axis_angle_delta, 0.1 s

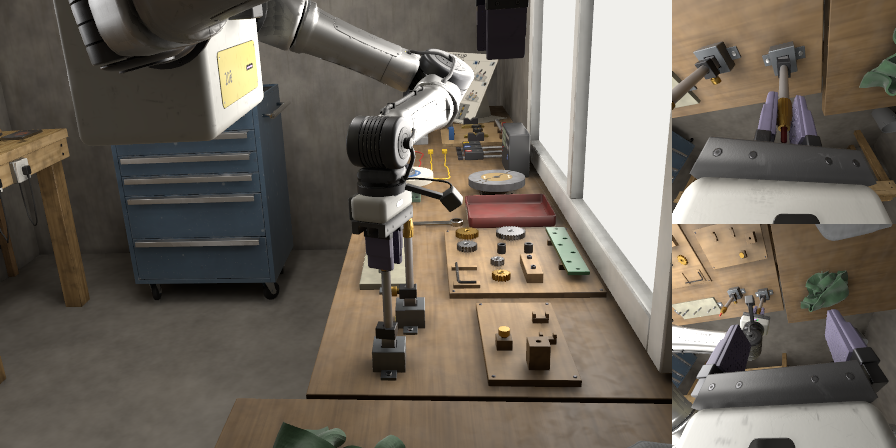R 424 -146 488, 0 0 -100, 0 -100 0, 94. L 280 -15 180, 0 0 -100, -41 -91 0, 18. Camera 327 -931 555, -12 94 -33, 99 10 -7

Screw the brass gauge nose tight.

right position: 0.0 0.0 0.0
left position: 0.0 0.0 0.0; rotation: 0.00 0.00 -1.00 26.0; gripper: 1.1
